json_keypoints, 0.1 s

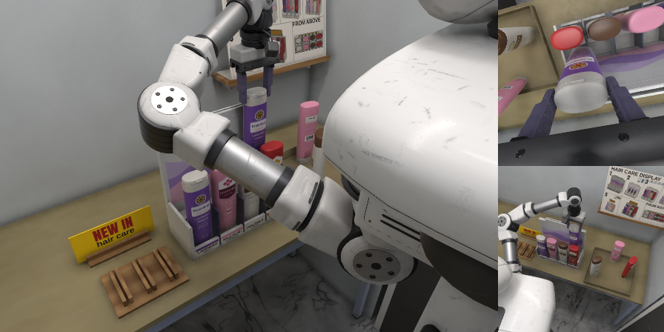R 670 -195 357, 0 -1 -100, 17 99 -1, 62. Base. Camera 118 397 701, 57 -59 -57, -72 -70 0
{"arm": {"points": [669.2, -193.6, 476.7, 662.7, -235.3, 357.1, 676.8, -154.4, 356.3]}, "base": [0.0, 0.0, 0.000]}

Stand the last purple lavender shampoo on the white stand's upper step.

{"arm": {"points": [679.9, -136.8, 477.7, 673.9, -175.4, 358.0, 686.8, -100.4, 357.4]}}
